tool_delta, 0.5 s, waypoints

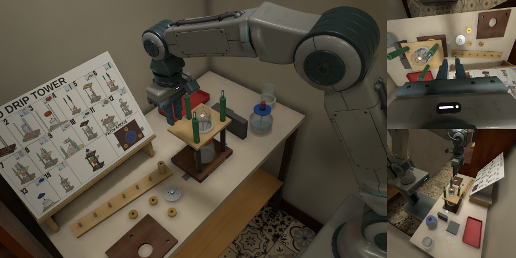R -89 551 600, 0 100 -1, -69 -1 -73, 18. Camera 844, -5 70 71, 100 7 0

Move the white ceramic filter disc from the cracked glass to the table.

R489392487500500501500
